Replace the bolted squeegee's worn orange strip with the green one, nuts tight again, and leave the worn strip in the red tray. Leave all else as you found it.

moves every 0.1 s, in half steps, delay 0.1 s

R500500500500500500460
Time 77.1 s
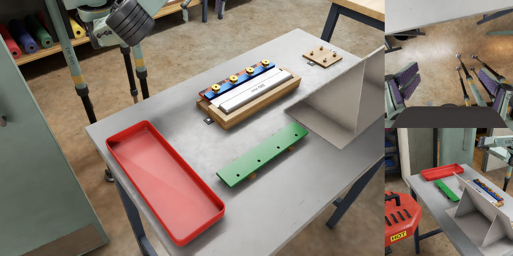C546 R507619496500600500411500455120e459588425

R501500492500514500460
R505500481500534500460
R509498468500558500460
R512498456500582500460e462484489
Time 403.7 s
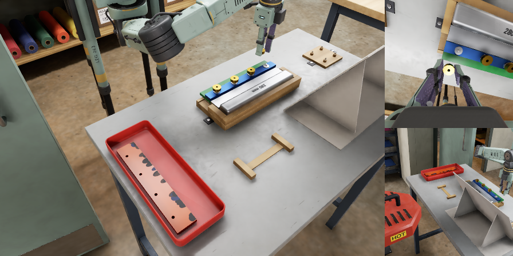C546 R555629460500600501449501414024e479598421

R530502467500410498500e517512504
R523502476500432500500
R514500484498454500500
R507500493498476498500
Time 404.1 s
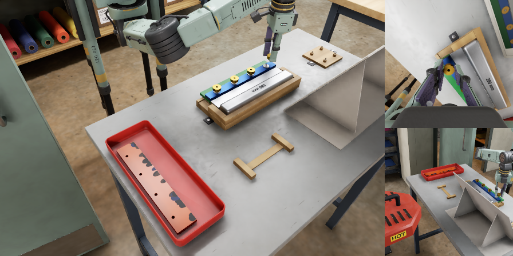C546 R561629453500600501512501401024e482600422

hold
hold
hold
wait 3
R490504498
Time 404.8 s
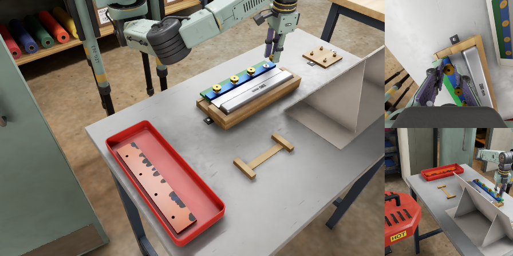C546 R562629452500600500522500402024e483600422

R479506495
R477506493
R481506495
R490510499
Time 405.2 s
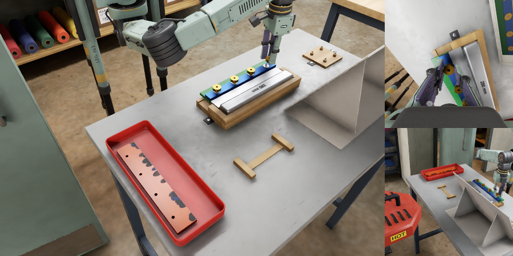C546 R559630451501600500522500402024e480601420

R498514500
R500510500
hold
hold
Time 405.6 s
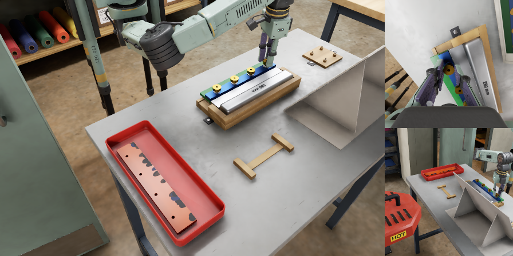C546 R558633451500600500522500402024e479602419

R500502498500522500500
R500502498500550500500
R500502500500582502500
R500502500500604502500
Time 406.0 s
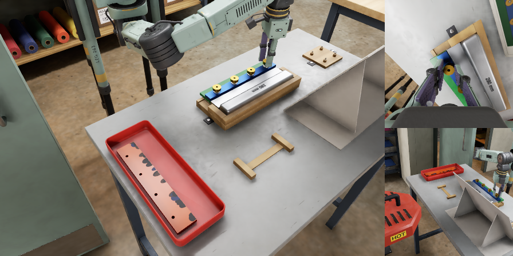C546 R558633451500600500504500400024e478601419

R500502500500612500500
R500502500500614500500
R500502500500614500500
R500502500500614500500
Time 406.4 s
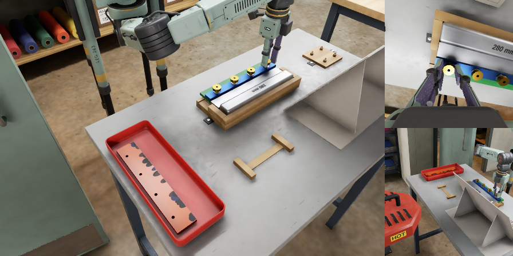C546 R558633451500600500429500429024e476595421

R500502500500618500500
R502502500500614500500e497488505
R502502500500614500500e502502500
R502502500500616500500e502504500
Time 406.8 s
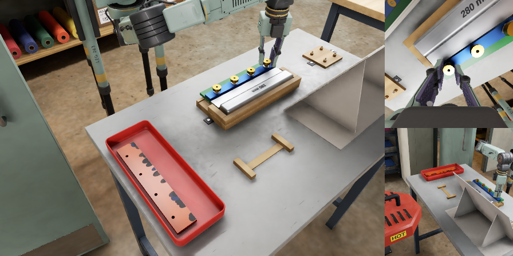C546 R557633451500600500400500508024e473590422

R502502500500614500500e504508497
R502502500500618500500e502504498
R504502499500616500500e500498500
R504502499500616500500e500498502
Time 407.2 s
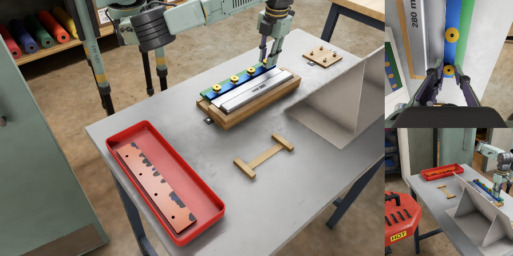C546 R557633451500600500442500582024e474591422

R504502499500616500500e504508497
R504502499500618500500e502506498
R504502499500614500500e502506498
R504502497500618500500e498498500
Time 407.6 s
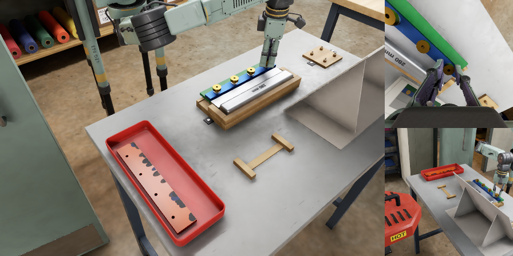C546 R557633451499600500525500597024e474591422

R504502497500616498500e500504498
R504502497500616498500e498500500
R504502497500616500500e500504498
R502502498500616500500e498498500
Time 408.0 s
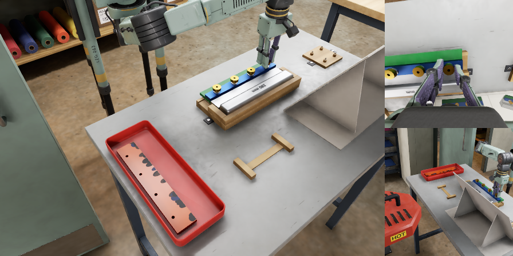C546 R557633451500600500591500542024e474591422

R502502498500616500500e500504498
R502502498500614500500e500502500
R502502498500614500500
R502502498500610500500
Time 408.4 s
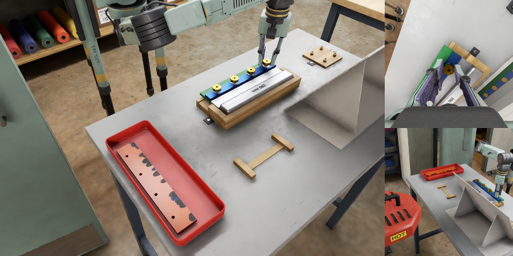C546 R558633451500600500591500458024e474591422

R500502498500570500500
hold
hold
hold
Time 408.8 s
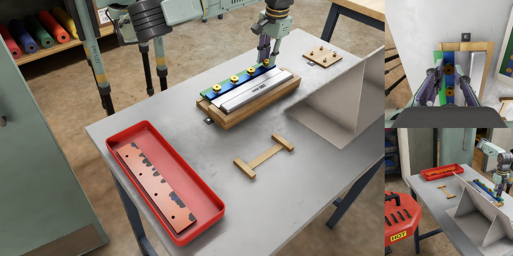C546 R558633451500600500557500418024e472586424

R500502498500500500510
R500502498500500500509
hold
hold
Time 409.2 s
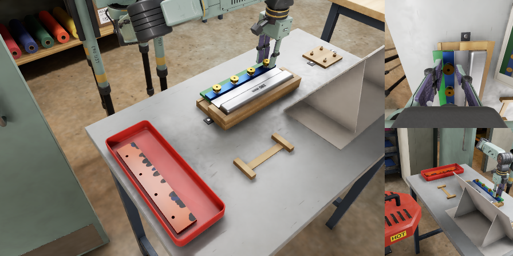C546 R558633451500600500557500418033e472586424

R500500502500486500500
R500500500500464500500
R500500500500436500500e510526488
R500500500498406500500
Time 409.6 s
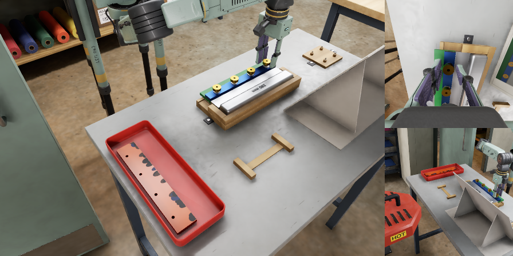C546 R558633451500600500572500430033e472587424

R502500500498392500500
R500500500500386500500
R500500500500382500500
R500500500500384500500e517536491
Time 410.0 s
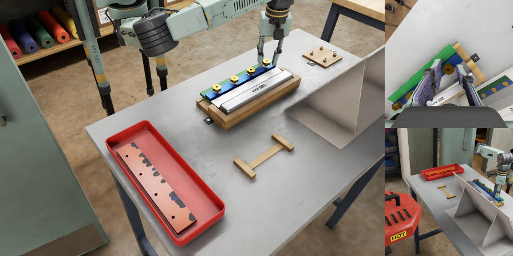C546 R558633451500600500600500504033e475594421

R500500500500382500500
R500500500500382500500e502508498
R500500500500384500500
R500500500500386500500e500494502
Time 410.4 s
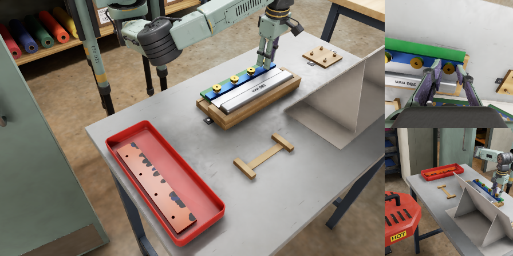C546 R558633451500600500560500580033e477599420

R500502500500382500500e498496500
R500500500500382500500
R500500500500382500500e500500500
R500500500500384498500
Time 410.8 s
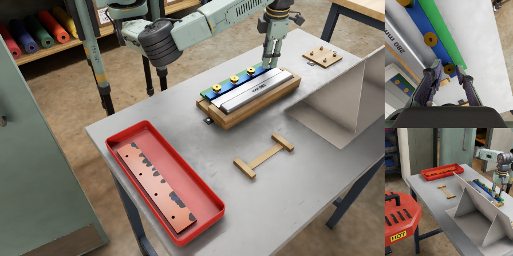C546 R558633451500600501476499597033e478600420

R498498500500384498500e494492501
R500500500500384500500
R500500500498384500500e500496502
R500500500500384500500e500494502
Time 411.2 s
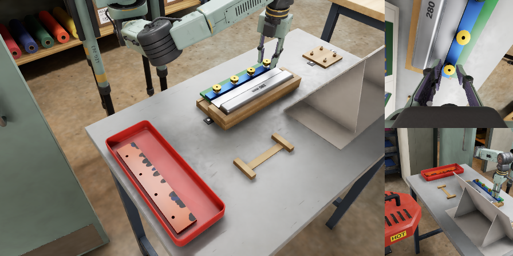C546 R558633451500600500410500543033e477600420

R500498500500384500500
R500500500500384500500e500498500
R500502500500384500500
R500498500500386500500e500496502
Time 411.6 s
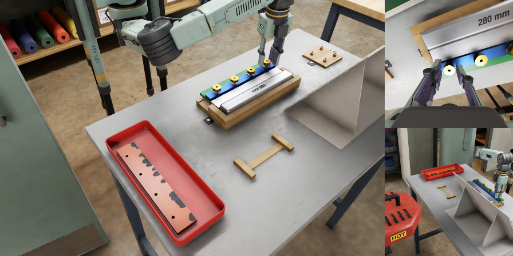C546 R558633451500600500409500459033e477599420

R500500500500382500500e498494502
R500500500500382500500
R500500500500382500500e502508498
R502500500500386498500e500498500
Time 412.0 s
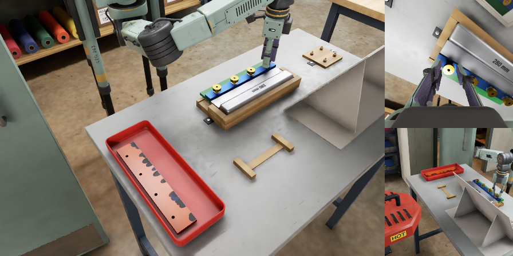C546 R558633451500600501474501403033e478600420

R500498500498408498500
R500500500500456500500
hold
R500500500500500500500
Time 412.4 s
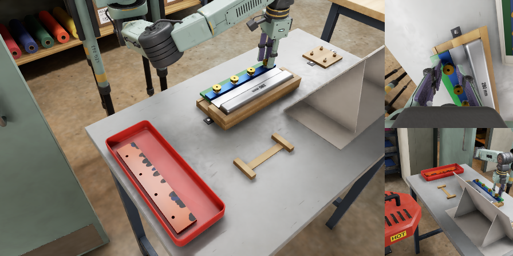C546 R558633451500600500526500403033e478601419

hold
R500500500500500500482
hold
hold
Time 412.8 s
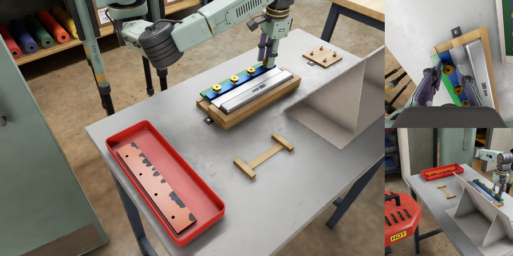C546 R558633451500600500526500403031e478601419

hold
hold
hold
hold
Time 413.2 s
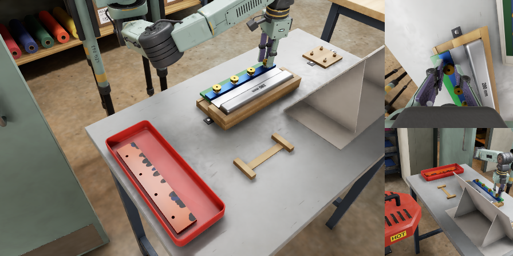C546 R558633451500600501526501403024e478601419

hold
R500500500498512500500
R500500500498534500500
R500500498500564500500
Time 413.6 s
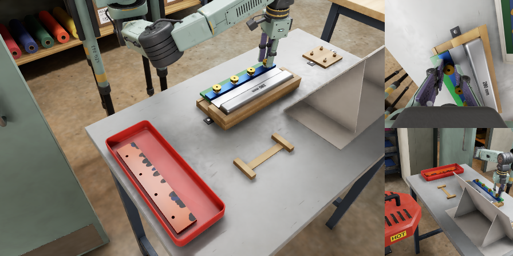C546 R558633451500600500519500402024e478601419

R500500498500594500500
R500500500500612500500
R500500500500616500500e485462510
R500500500500616500500
